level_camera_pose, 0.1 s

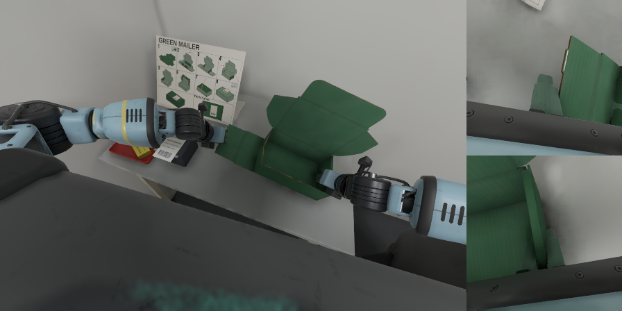R 318 538 280, -1 80 60, 91 25 -32, 9. L -43 494 415, 38 82 42, 91 -26 -32, 0. Base. Head 16 55. Camera 565, 0 82 57, 100 0 0
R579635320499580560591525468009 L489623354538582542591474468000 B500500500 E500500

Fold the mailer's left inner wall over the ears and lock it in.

R580636320502579561593522469000 L492619353538582542591474468015
